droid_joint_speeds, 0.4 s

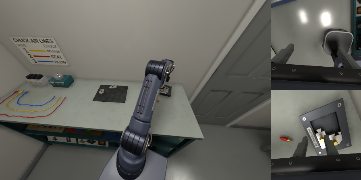R joints 90 28 -7 62 5 70 -85, 29 -745 89, 0 0 -100, -20 -98 0, 40. L joints 19 0 -1 89 -19 84 -19, 353 416 254, 0 0 -100, 0 -100 0, 110. Torso joints 520. Base. Head -66 45. Camera 3 -76 657, 29 -65 -71, -91 -40 0

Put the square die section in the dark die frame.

[-0.60, -0.27, -0.15, 0.43, -0.15, -0.16, 1.36, 0.63, 0.00, 0.00, 0.00, 0.00, 0.00, 0.00, 0.00, 0.00, 0.000, 0.000, 0.000, 0.000, 0.00, 0.00]
